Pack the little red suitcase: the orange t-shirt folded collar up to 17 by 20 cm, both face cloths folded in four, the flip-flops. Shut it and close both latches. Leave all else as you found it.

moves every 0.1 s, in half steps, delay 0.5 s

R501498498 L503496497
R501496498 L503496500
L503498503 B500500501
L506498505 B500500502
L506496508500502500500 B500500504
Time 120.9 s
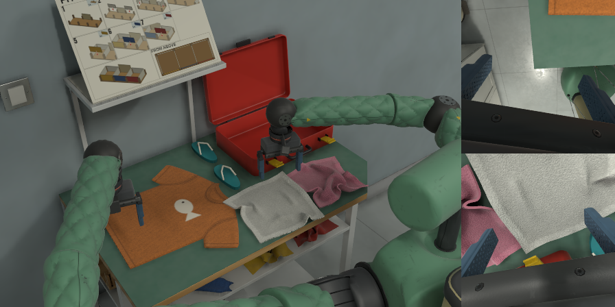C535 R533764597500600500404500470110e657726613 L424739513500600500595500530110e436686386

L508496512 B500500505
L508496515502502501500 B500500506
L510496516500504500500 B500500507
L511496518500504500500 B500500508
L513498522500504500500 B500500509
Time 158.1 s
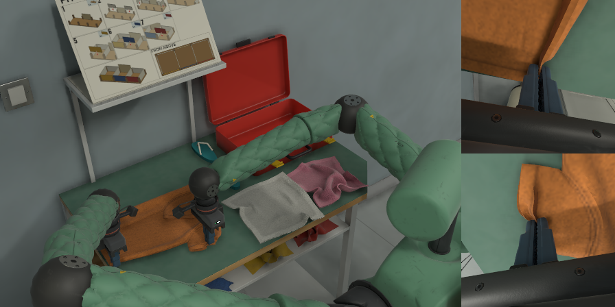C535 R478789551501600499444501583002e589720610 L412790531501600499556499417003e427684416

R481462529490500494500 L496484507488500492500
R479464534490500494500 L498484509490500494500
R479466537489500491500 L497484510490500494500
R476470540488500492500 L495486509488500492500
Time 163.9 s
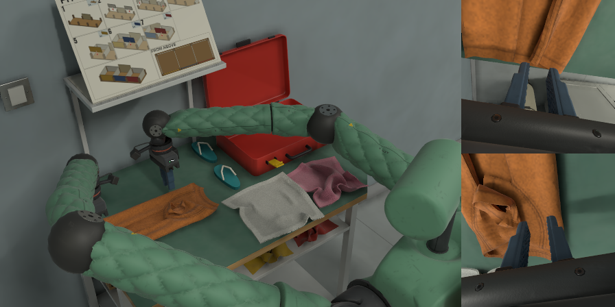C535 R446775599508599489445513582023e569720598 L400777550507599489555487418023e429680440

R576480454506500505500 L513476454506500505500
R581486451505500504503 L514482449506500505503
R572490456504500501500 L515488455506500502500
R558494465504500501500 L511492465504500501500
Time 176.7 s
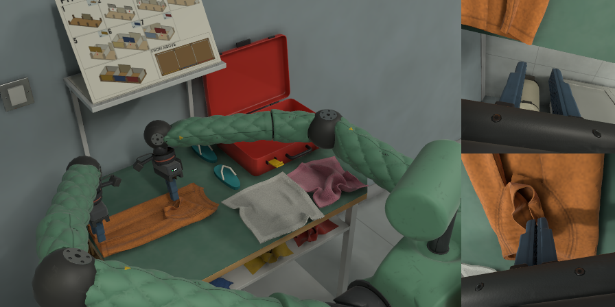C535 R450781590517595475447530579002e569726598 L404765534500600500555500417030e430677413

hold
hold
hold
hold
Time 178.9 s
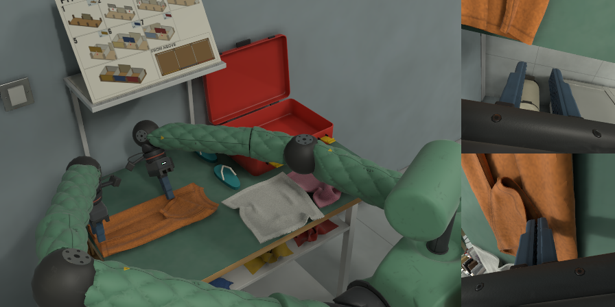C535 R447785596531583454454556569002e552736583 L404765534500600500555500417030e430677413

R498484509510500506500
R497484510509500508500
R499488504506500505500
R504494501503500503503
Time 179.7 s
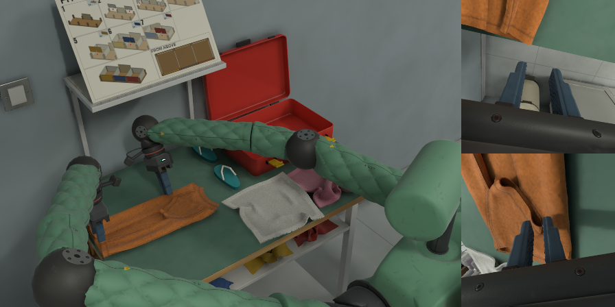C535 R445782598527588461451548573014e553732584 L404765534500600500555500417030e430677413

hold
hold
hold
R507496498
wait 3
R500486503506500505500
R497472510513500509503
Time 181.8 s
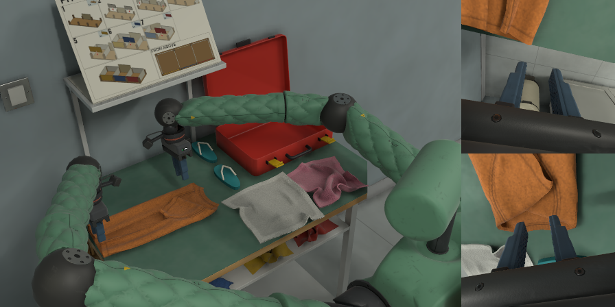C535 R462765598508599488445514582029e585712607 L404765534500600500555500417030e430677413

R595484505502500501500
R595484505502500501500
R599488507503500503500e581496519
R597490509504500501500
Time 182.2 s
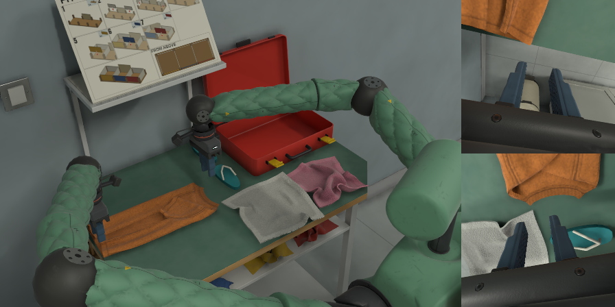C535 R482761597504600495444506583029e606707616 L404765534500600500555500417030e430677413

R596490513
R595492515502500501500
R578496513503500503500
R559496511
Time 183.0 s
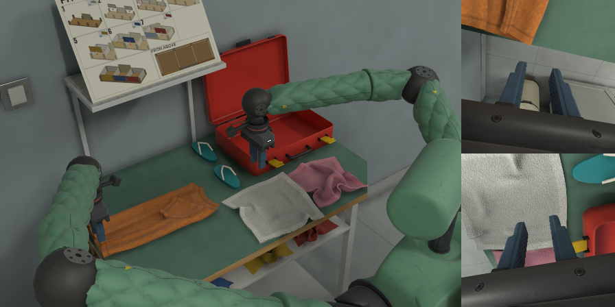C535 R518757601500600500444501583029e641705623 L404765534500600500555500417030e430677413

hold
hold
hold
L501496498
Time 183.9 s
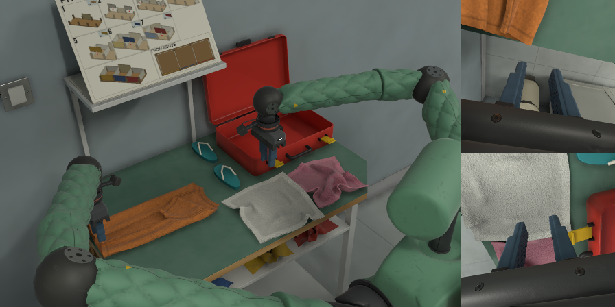C535 R524757602500600500444500583029e649705623 L404765534500600500555500417030e430677413

L491486482499494502500e499500504
L490486481499494502500e500498503
L488484477502492501500e501498498
L486482473502492501500
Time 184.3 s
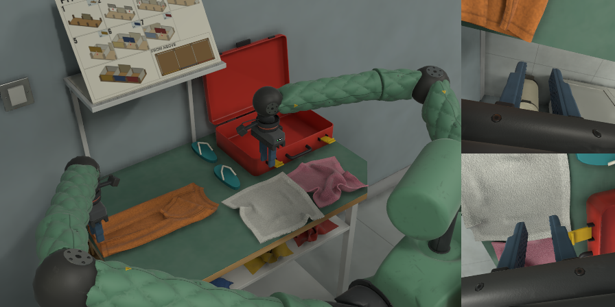C535 R524757602500600500444500583029e648705623 L403764532500600500557500418030e430677412

L485482471500490503500
L485480471500490503500
L485480469499490502500e504494495
L483480465499488502500e505492491
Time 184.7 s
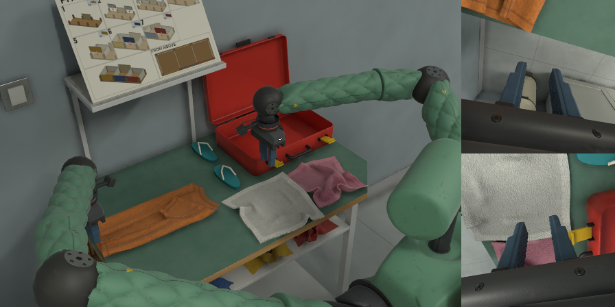C535 R524757602500600500444500583029e648705623 L400762529499600500560501420030e431676408

L481478463500486503500e505494488
L481480460500486503500e503500484
L481480458500486503500e504500483
L482480456500486503500e506500481
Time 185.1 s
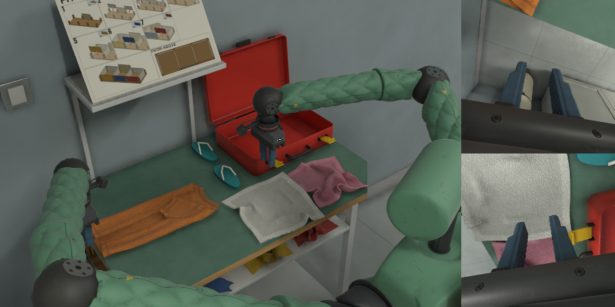C535 R524757602500600500444500583029e648705623 L397759523497600500566502425030e432676402

L483478455500484503500e506500481
L483480455502484501500e504502480
L482480450502482501500e505502478
L482482450502482501500e505504478
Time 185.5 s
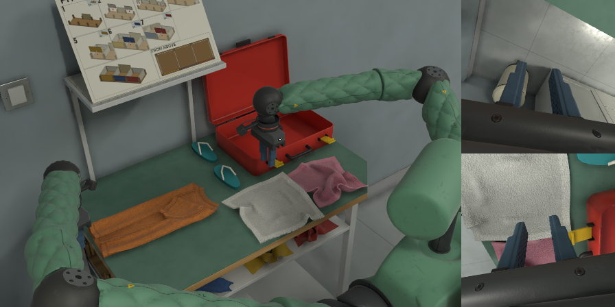C535 R524757602500600500444500583029e648705623 L393756515496600500573503431030e434675395

L485484450502482501500e504508477
L486484449500482500500e504508477
L486486446500482500500e505508475
L486488449502482501500e505510475
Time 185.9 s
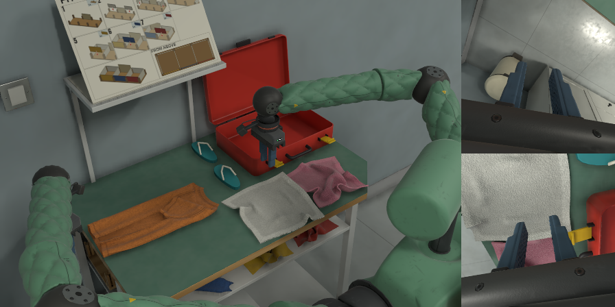C535 R524757602500600500444500583029e648705623 L388752506495600501580504440030e436676387

L487490447503480500500e505514473
L489490448501480498500
L490494450501482498500
R503498500 L492496451501482498500
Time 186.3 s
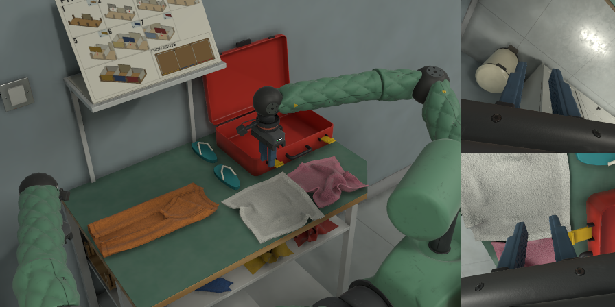C535 R524757602500600500444500583029e648705623 L384750496495600501587505451030e438678378

L493498449501480498500
L496500452501480498500
L496502455503480497500
L498504456503480497500e501528477
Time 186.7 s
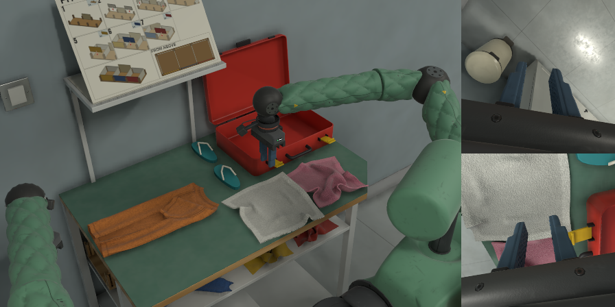C535 R524757602500600500444500583029e648706623 L382749486495600502593505462030e440681371

L500508460503482497500e497536479
L501510462501482496500e496538481
L503510466501482496500e496536483
L503512469501482496500e494540485
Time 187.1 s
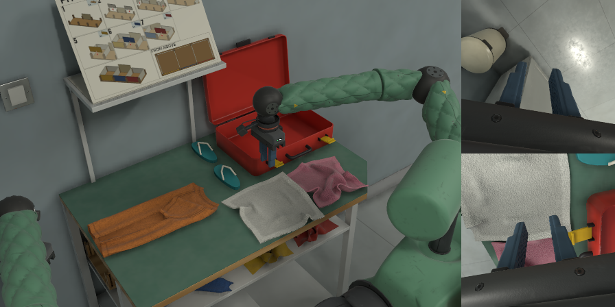C535 R524757602500600500444500583029e648706623 L379749476496600503597504476030e442686363

L505512473501484496500e493544486
L505514475502484494500e492546488
L506516481502484494500e489550491
L507516485501484496500e488552492
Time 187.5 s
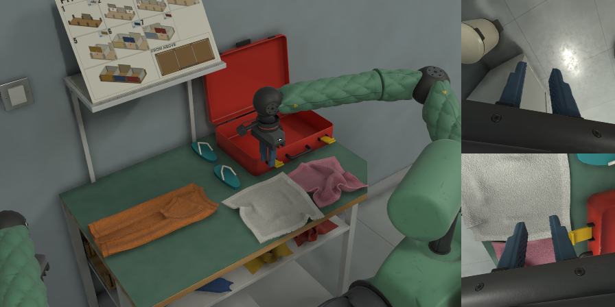C535 R524757602500600500444500583029e648706623 L379751468498600504599502489030e443693356

L509516489501484496500e485558496
L511516491501486496500e485560496
L511516496502486494500e483560501
L513516500502486494500e482558506
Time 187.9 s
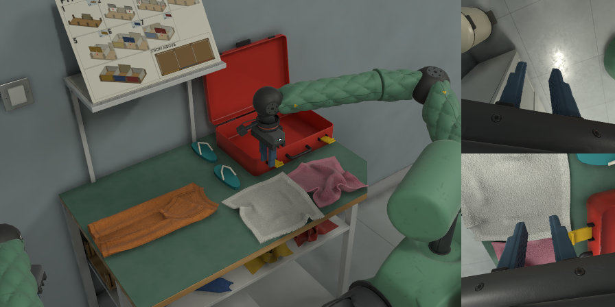C535 R524757602500600500444500583029e649706623 L379755462502600506600498502030e444700350

L512516505500488494500e481562507
L512514508500490494500e478560513
L512514510501490496500e480556514
L514512512500488497500e479554519
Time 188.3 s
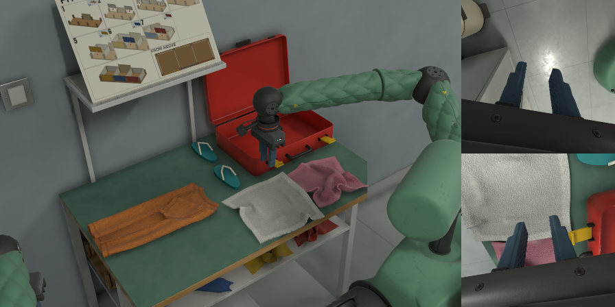C535 R524757602500600500444500583029e648706623 L380759460504600508599495513030e444708347

L515508516500490497500e480552517
L514508520498490496500e476550525
L513506522498490496500e477544527
L515506523498492496500e477544527
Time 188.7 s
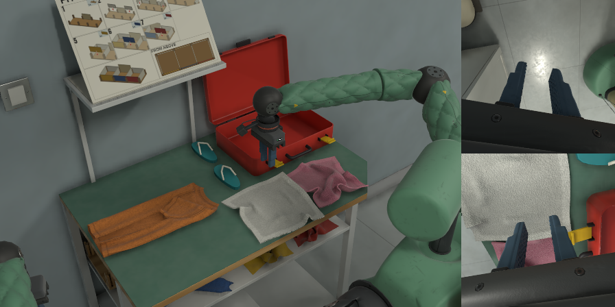C535 R524757602500600500444500583029e649706623 L382763461508599509597490522030e442716347

L516504524500492497500e478542526
L516500527500492497500e478538529
L515500526498492499500e477532530
L515498529498494499500e477530533
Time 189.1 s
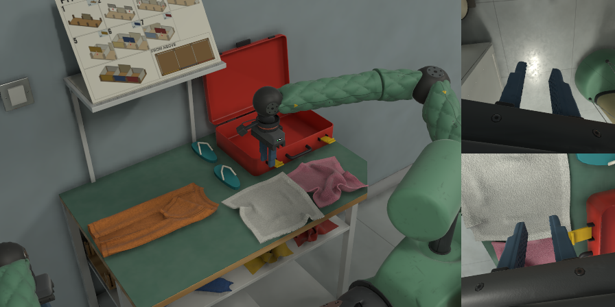C535 R524757602500600500444500583029e649706623 L384766465510599509595487530030e439726350

L517496530498494499500
L515492529497494500500
L514490530497494500500
L515490529497494500500
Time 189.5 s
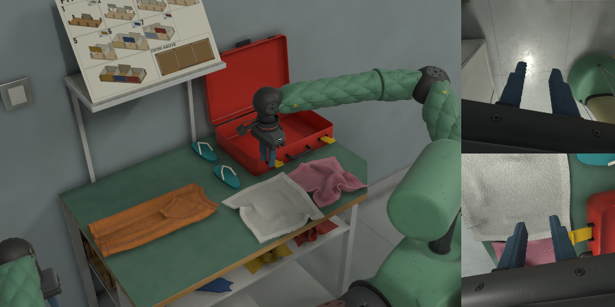C535 R524757602500600500444500583029e649706623 L387767470512599509592486535030e437731352

Re490504499 L517490530499494502500e480514536
L515488529499494502500e482508534
L515482531497494503500e479508537
L518482534e478510542
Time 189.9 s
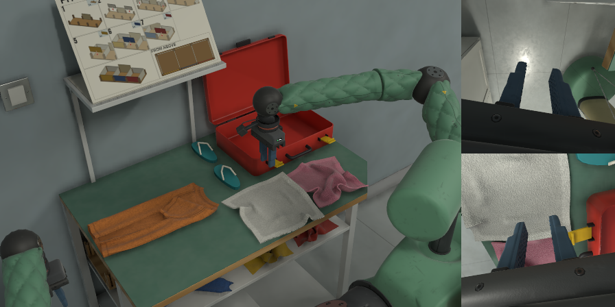C535 R524757602500600500444500583029e649706623 L389767476512599508591486540030e434735357

Re489508501 L517486530496496502500e480506539
L513484524497496503500
L513480524497494503500
L515482523497494503500
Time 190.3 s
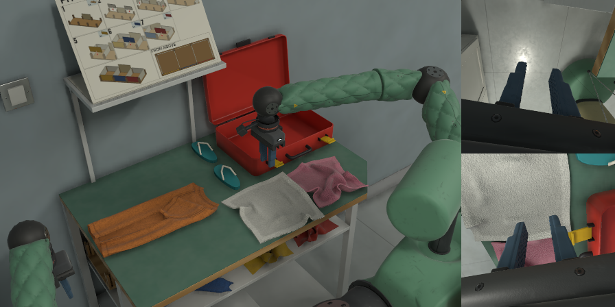C535 R524757602500600500444500583029e649705623 L392765482511599507589487544030e430737364

Re489506501 L513484524497496503500e486496532
L513482522497498503500
L512478520497496503500
L511482518497496503500
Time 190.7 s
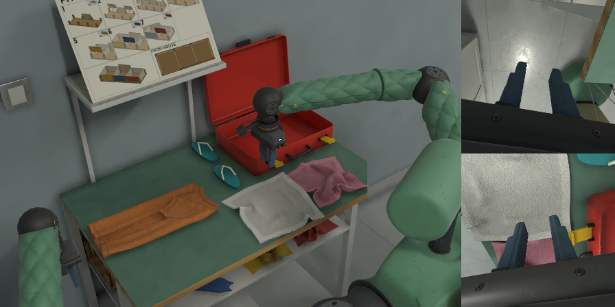C535 R524757602500600500444500583029e649706623 L395763488509599505588490547030e427738369

Re489504501 L510482516499496504500e490492528
L510482516e491490526
L511482515499496504500e491492526
L510484513e492494525
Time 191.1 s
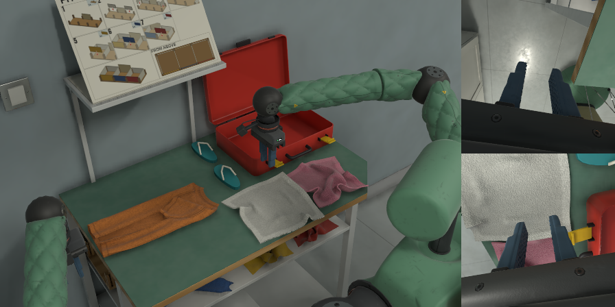C535 R524757602500600500444500583029e649706623 L397760493507600504586492550030e425737374

L510484513497498503500
L509484511497498503500
L508486509497498503500
L506486508
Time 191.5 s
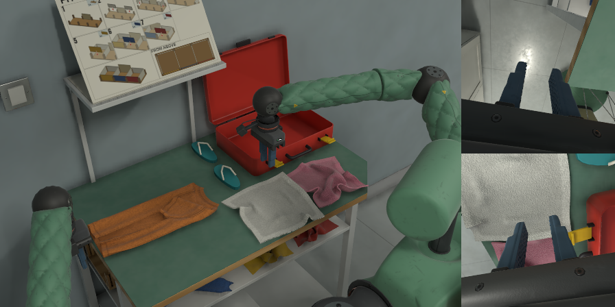C535 R524757602500600500444500583029e648705623 L398757496505600503585494552030e424735376

L508486506500498503500e496494515
L508488506500498503500e496492515
L506490505499498502500e496490515
L505492504499498502500e494498516
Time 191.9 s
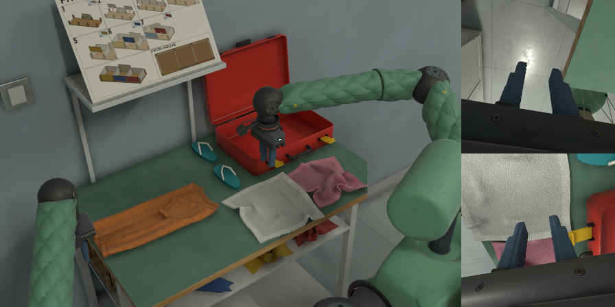C535 R524757602500600500444500583029e648706623 L400755499503600501584497554030e423734380

L505492504e496498515
L504494501
hold
L503494500
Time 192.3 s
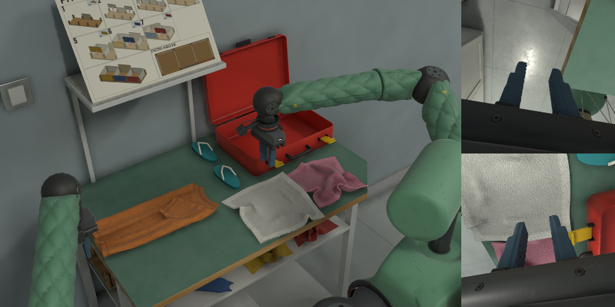C535 R524757602500600500444500583029e648706623 L401752501501600501584499555030e423732381

hold
hold
hold
hold
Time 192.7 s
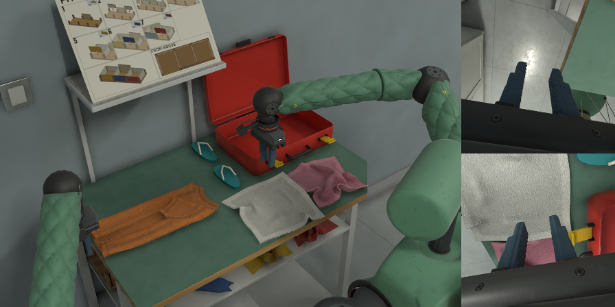C535 R524757602500600500444500583029e648706623 L401752502500600500583500556030e422732382

L502498501
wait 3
R506498500500494500503 L505498510
R507498501500486500504 L505500522
R509498505500476500500e499506502 L505504538
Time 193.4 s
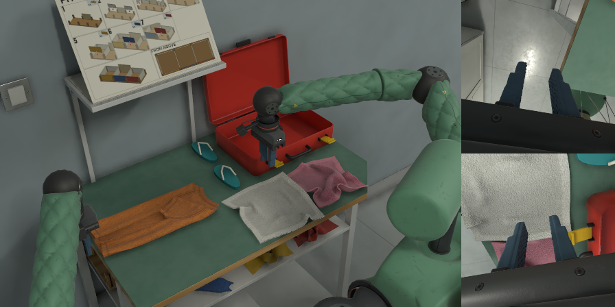C535 R524757602500600500444500583029e648706623 L401752502500600500583500555030e422732382

R512498508500470500500e499506502 L504506548
R513496506500468500500 L506510552
R513496506500466500505 L504510551
R513496506500466500500 L504512548
R512496505500468500500 L504510545
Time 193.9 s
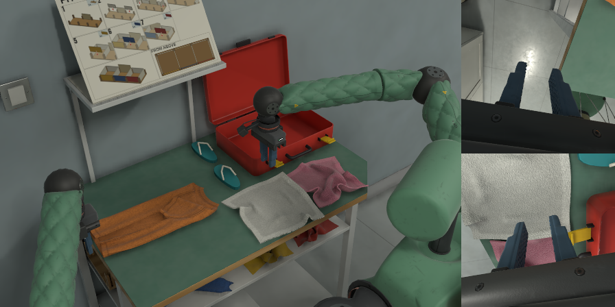C535 R524757602500600500440500580033e649706624 L401752504500600500583500556030e422732384

R512496505499466502500 L504512545
R512496505499466502504 L502512544
R513498506500466500500 L502516544
R513498506500468500500e499506502 L502516541
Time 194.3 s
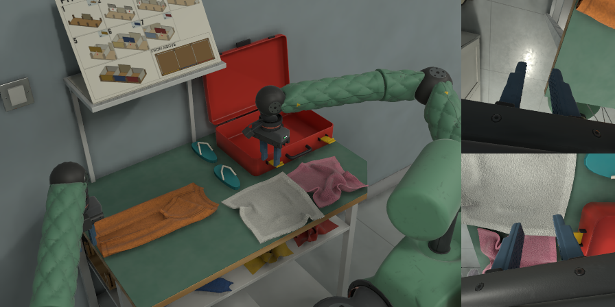C535 R526757603501600500424500565038e651707624 L401755515500600500583500556030e419732393

R512498505500468500500 L502516538
R512496505502468501504 L502514538
R512498505500468500500 L501516535
R512498505500468500500 L500518534500500500497
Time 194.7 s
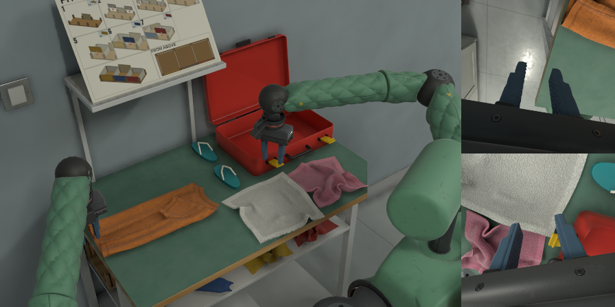C535 R528757605500600500410500544042e653709624 L401758524500600500583500556030e417732402

R512498505500466500500 L500520534500500500497
R512496505500466500504 L498518533
R510496506500468500500 L500516531
R510498506500468500500 L500518531
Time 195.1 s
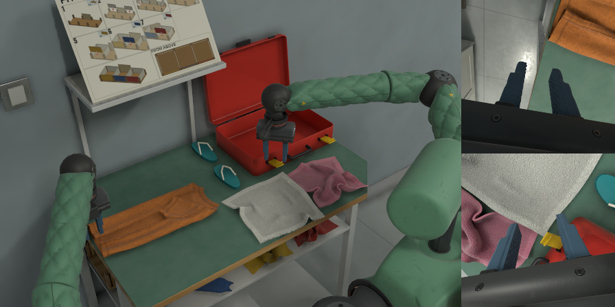C535 R530757606500600500402500522046e655710624 L401762533501600500583500555030e416733410

R512498505500466500500e502508501 L498520527e499504538
R512498505500466500500 L498524527
R512496505500468500500 L498522524
R510496503500468500500 L498524524
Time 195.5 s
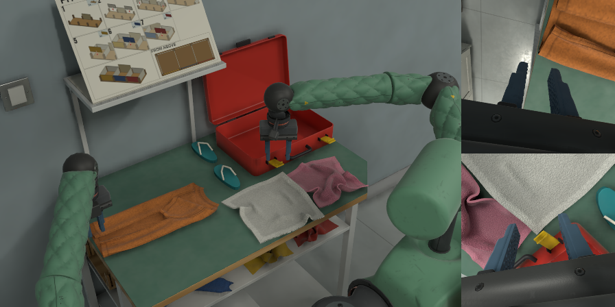C535 R532757607500600500400500498050e657712625 L400767540501600500583500556027e416734416

R510498503500466500500 L499528523
R510498503500468500500 L499528520
R509498505500474500500 L497522516
R507496504500480503500 L498512512
